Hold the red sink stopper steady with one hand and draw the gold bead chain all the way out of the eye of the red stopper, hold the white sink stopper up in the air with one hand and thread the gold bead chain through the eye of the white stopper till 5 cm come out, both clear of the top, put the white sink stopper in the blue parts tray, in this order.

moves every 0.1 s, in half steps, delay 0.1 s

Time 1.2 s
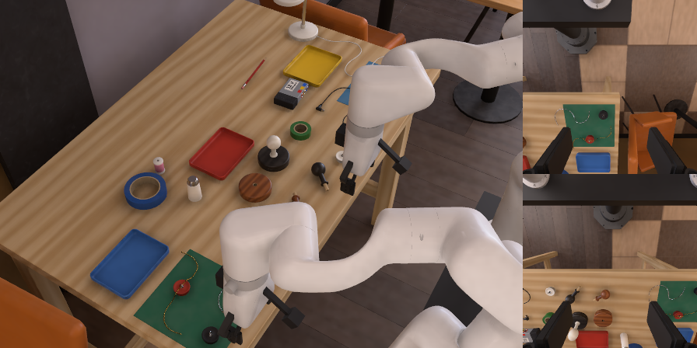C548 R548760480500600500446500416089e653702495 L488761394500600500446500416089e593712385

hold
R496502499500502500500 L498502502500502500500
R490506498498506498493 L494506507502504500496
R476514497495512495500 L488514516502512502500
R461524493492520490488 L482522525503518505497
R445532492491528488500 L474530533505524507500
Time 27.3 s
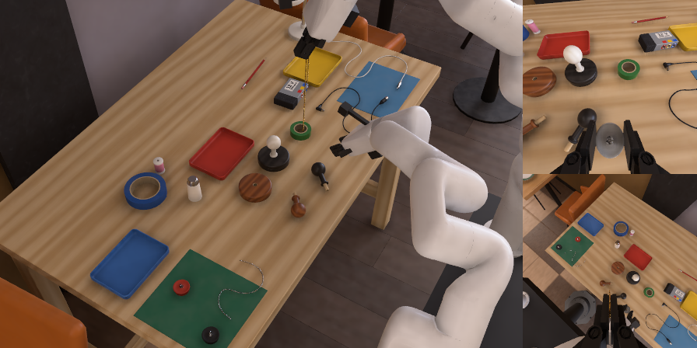C548 R518700516455589495488500599002e628708500 L547800543443570544563503577035e589735416

L476462462519488535500
L473462463519490535500
L473462463519490535500
L475464464518490537500e566534478
L473460467518490537500
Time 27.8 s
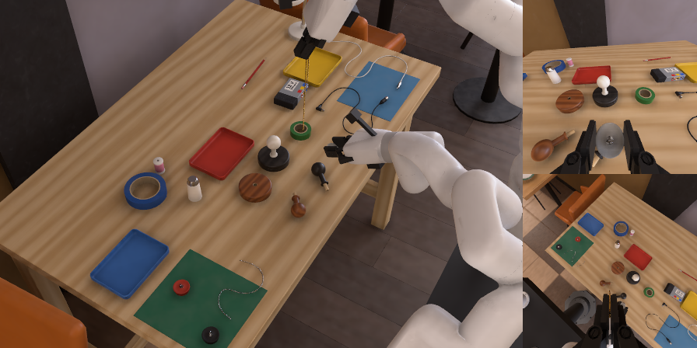C548 R518700516455589495488500599002e628708500 L541791534423543548555506583035e605736408

L469460466518490537500
L464462467518490537500
L464462469516490538500
L462462469516490538500
L460460470516490538500
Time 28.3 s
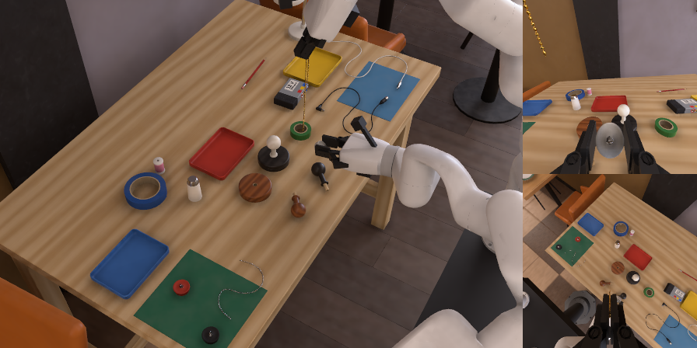C548 R518700516455589495488500599002e628708500 L533781526411511545546509588035e619749404

L460462470516492538500
L455462471514492538500
L458462470512492536500
L461462475513492534500
L468464478510494527500e496552509
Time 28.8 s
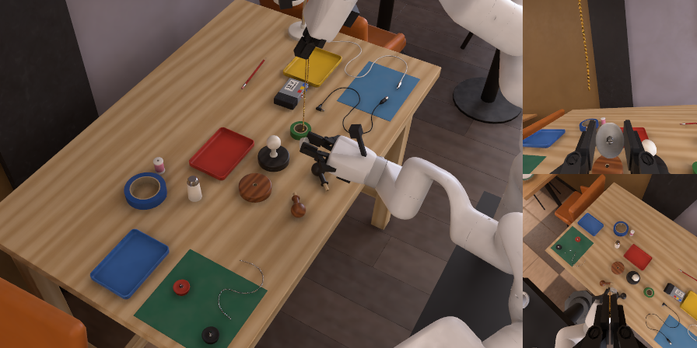C548 R518700516455589495488500599002e628708500 L523772519410478539537511592035e624768405

L477466485506496520500
L488470491504498511500
L495484497
L498490500
hold
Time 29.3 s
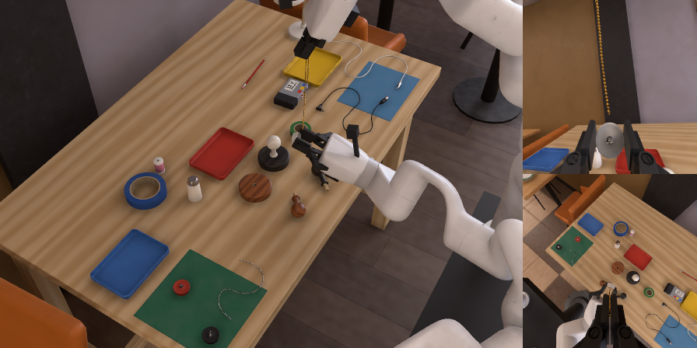C548 R518700516455589495488500599002e628708500 L519765516413466535534510594035e624776406

hold
L500500500
hold
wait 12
L502496500
L504492501
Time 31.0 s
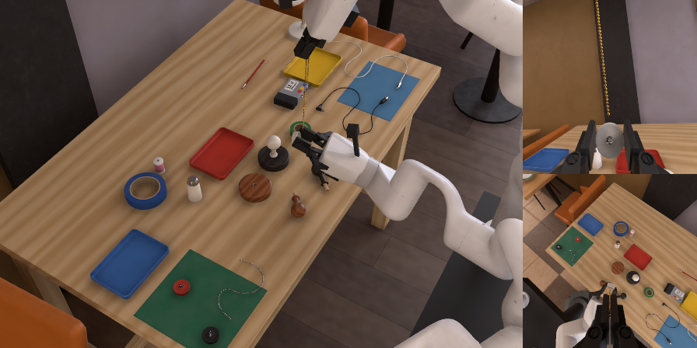C548 R518700516455589495488500599002e628708500 L519765516413466535534510594035e624776406

L506488501
L504486501
L502484500
L500480500
L500482500
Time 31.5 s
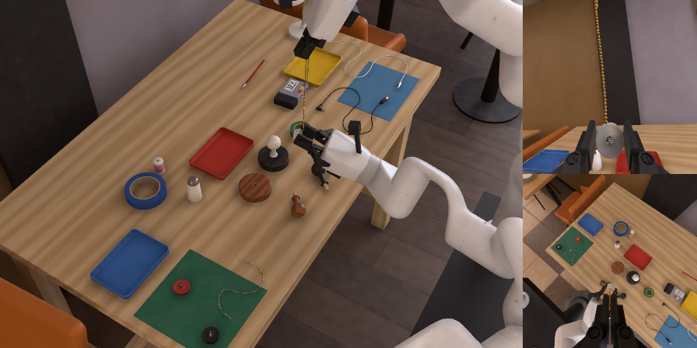C548 R518700516455589495488500599002e628708500 L520761516413466535534510594035e624774406

L500486500
L500490500
hold
hold
hold
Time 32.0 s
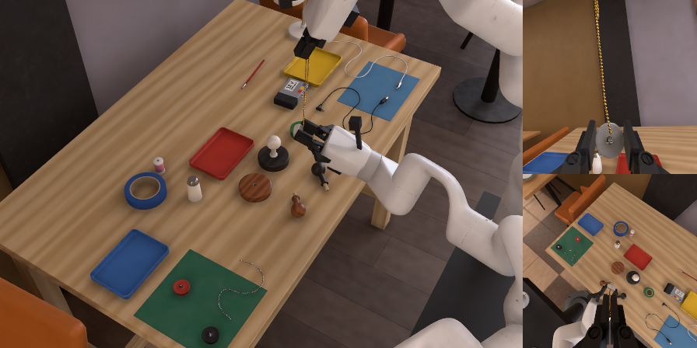C548 R518700516455589495488500599002e628708500 L520759516413466535534511594035e624773406

hold
hold
hold
hold
hold
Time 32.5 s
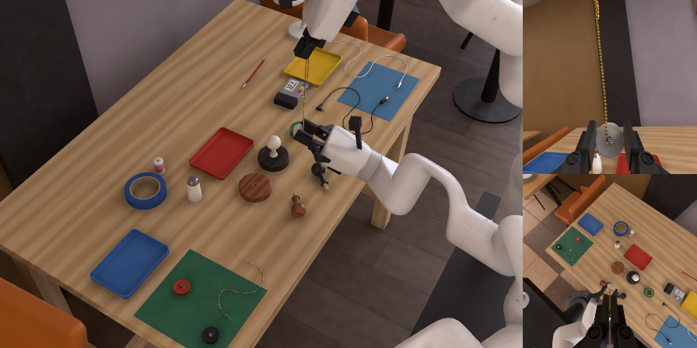C548 R518700516455589495488500599002e628708500 L520759516413466535534510594035e624773406

hold
hold
hold
hold
hold
hold
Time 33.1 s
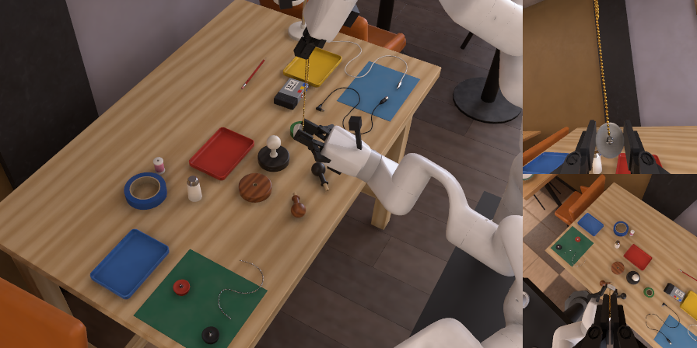C548 R518700516455589495488500599002e628708500 L520759516413466535534511594035e624773406

hold
hold
hold
hold
hold
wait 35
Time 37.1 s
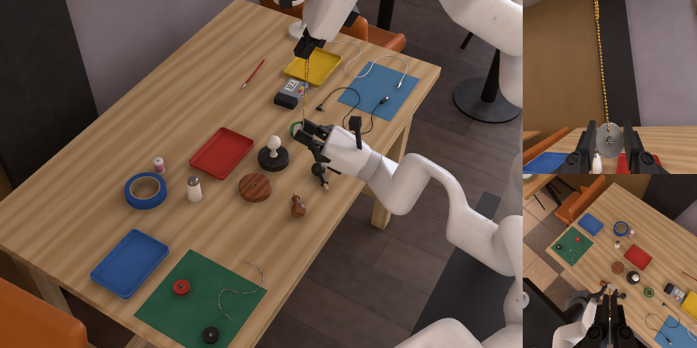C548 R518700516455589495488500599002e628708500 L520759516413466535534510594035e624773406

hold
hold
hold
hold
hold
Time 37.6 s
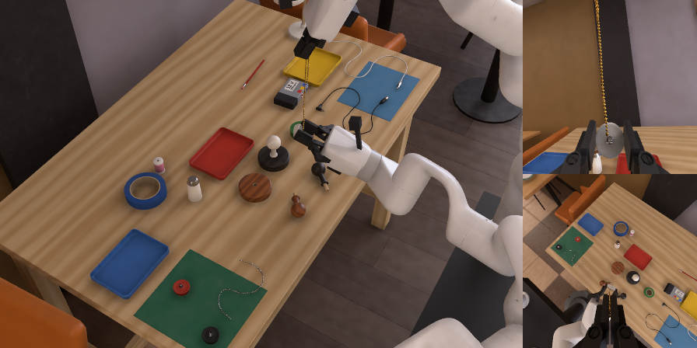C548 R518700516455589495488500599002e628708500 L520759516413466535534510594035e624773406

hold
hold
hold
hold
hold
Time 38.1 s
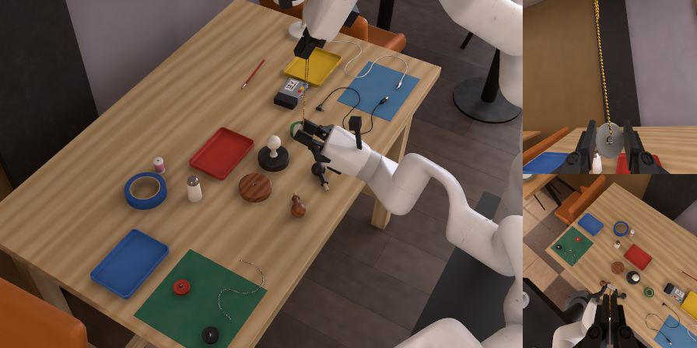C548 R518700516455589495488500599002e628708500 L520759516413466535534510594035e624773406

hold
hold
hold
hold
hold
hold
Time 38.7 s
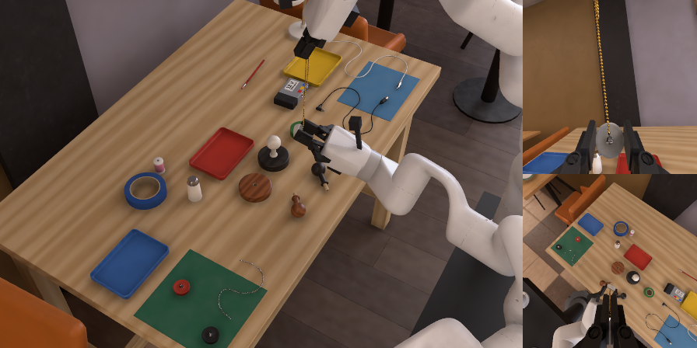C548 R518700516455589495488500599002e628708500 L520759516413466535534510594035e624773406

hold
hold
hold
hold
hold
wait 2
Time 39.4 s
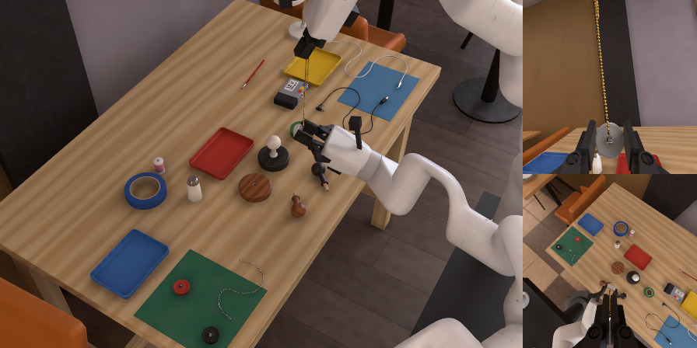C548 R518700516455589495488500599002e628708500 L520759516413466535534510594035e624773406

hold
L500498498
L500496498
L500494498
L500492500
L500492500
L500488500
L500488500
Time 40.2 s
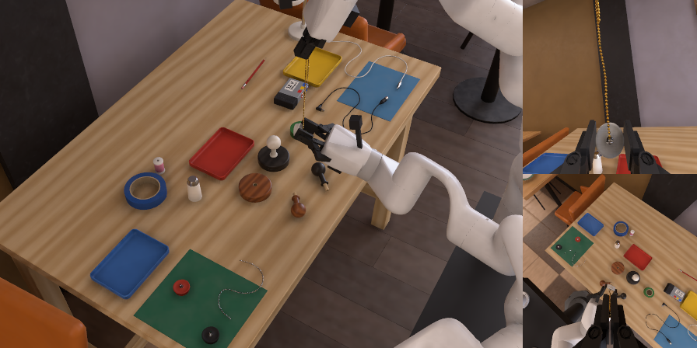C548 R518700516455589495488500599002e628708500 L520757516413466535534511594035e624772406

R500502500 L500484500
R500506500 L500484500
R500518500 L500486500
R500530498 L500490500
R500540498
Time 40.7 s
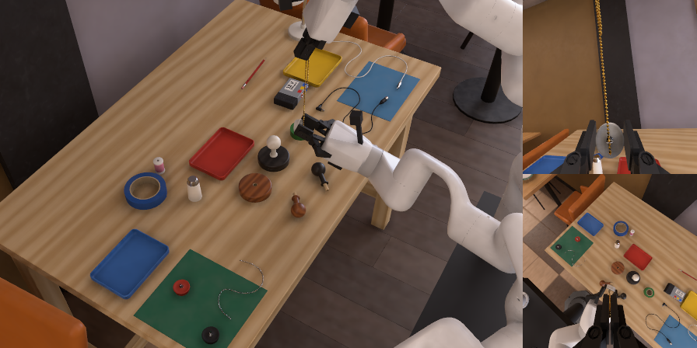C548 R518702516455589495488500599002e630707500 L520754516413466535534510594035e624771406

R500542500
R500542500
R500542500
R500532500
R500520500
